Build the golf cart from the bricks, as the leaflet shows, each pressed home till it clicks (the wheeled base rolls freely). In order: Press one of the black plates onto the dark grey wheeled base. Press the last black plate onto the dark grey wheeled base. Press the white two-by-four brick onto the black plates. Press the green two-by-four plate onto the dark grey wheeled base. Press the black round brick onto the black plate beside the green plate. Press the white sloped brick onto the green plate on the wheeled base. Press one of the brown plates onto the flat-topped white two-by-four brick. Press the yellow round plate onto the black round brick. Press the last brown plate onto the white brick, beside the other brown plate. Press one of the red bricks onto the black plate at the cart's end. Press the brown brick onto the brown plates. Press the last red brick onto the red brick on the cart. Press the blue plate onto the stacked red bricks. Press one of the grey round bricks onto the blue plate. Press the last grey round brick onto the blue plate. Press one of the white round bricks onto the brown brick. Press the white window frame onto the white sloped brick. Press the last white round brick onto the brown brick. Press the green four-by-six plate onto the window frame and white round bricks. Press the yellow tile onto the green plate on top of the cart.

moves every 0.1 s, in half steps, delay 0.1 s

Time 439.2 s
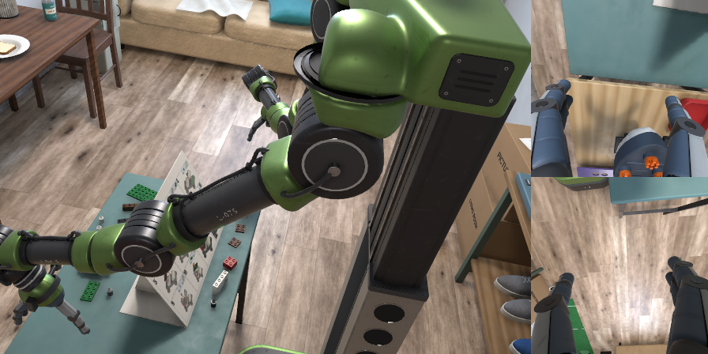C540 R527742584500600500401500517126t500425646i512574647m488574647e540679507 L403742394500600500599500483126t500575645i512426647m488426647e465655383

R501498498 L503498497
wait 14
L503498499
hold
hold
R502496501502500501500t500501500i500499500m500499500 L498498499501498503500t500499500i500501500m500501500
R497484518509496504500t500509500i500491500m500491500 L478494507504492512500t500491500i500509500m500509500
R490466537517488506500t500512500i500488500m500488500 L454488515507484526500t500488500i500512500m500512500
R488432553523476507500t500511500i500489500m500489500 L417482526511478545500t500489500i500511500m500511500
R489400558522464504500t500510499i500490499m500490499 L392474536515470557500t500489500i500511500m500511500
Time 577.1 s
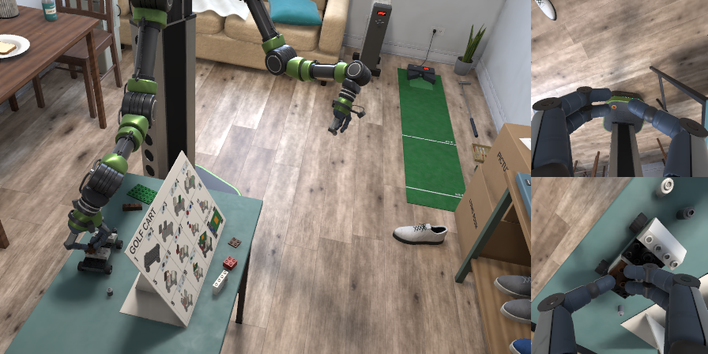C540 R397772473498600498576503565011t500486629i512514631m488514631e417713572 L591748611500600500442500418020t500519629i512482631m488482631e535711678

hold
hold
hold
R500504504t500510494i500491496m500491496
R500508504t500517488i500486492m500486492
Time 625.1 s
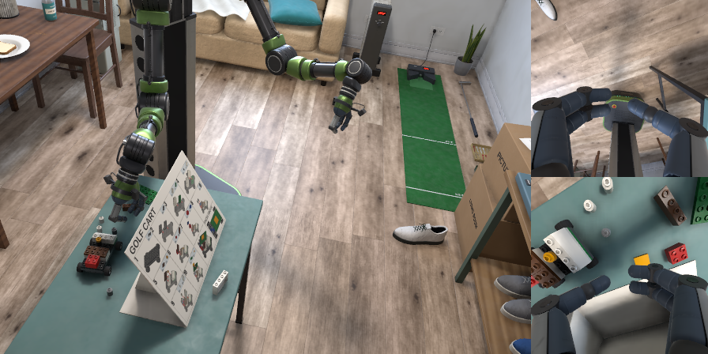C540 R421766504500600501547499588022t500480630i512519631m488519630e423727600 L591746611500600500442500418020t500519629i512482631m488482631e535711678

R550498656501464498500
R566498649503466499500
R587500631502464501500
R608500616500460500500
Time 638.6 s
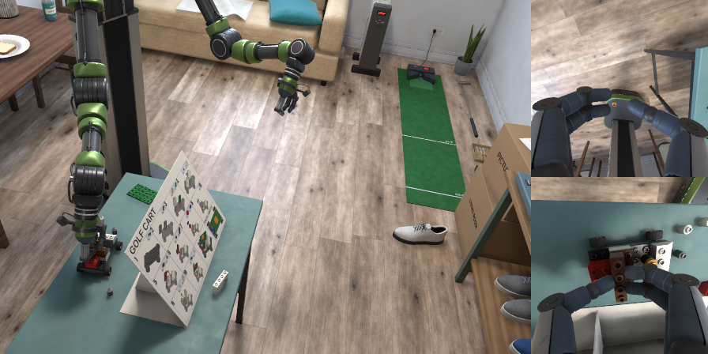C540 R402771470501599512509488599009t500487628i512513630m488513630e383699564 L540737620500600500448500415020t500519629i512482631m488482631e480702683

hold
hold
hold
hold
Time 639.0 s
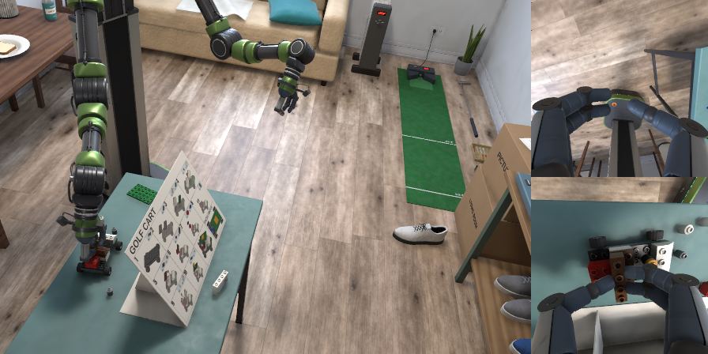C540 R402771470501599511509489599009t500487628i512513630m488513630e383699565 L540737620500600500448500415020t500519629i512482631m488482631e480702683

hold
hold
R499496504
R499494502
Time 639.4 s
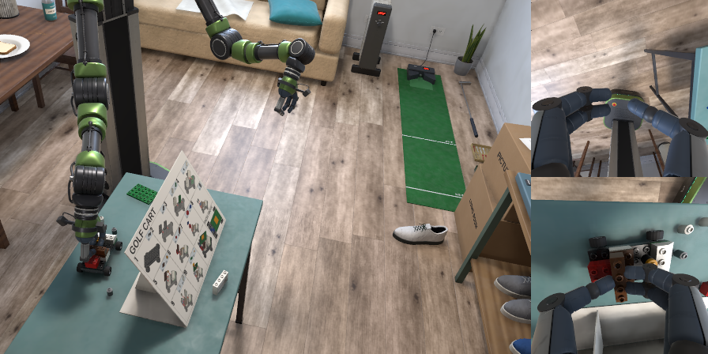C540 R402771470501599511509489599009t500487628i512513630m488513630e383699565 L540737620500600500448500415020t500519629i512482631m488482631e480702683

R499492502
R500492500
hold
R499498502
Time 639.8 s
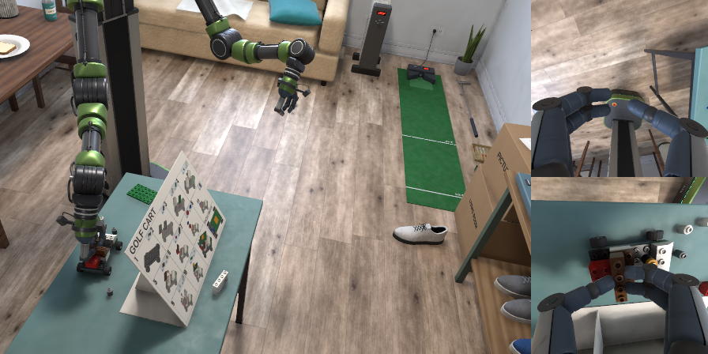C540 R402771470501599511509489599009t500487628i512513630m488513630e383699565 L540736619500600500448500415020t500519629i512482631m488482631e480702683

R499502502
hold
R499502504
hold
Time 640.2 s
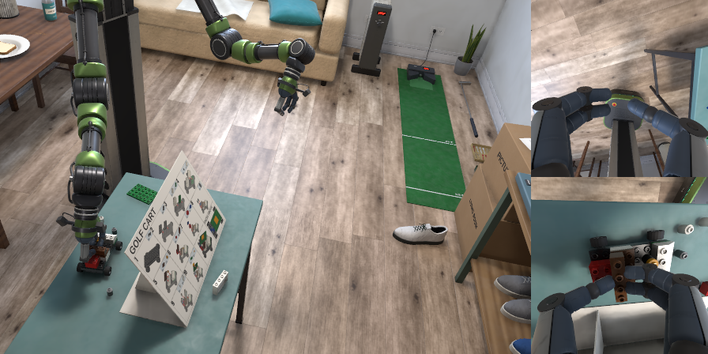C540 R402771470501599511509489599009t500487628i512513630m488513630e383699564 L540736620500600500448500415020t500519629i512482631m488482631e480702683

hold
hold
hold
hold
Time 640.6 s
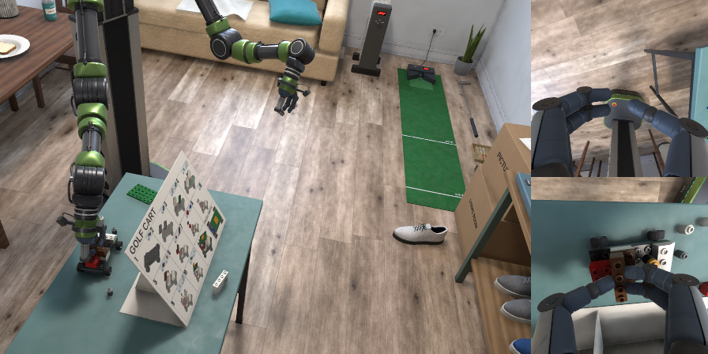C540 R402771470501599511509489599009t500487628i512513630m488513630e383699565 L540737620500600500448500415020t500519629i512482631m488482631e480702683

R499496502
R500492504
hold
R500492504
hold
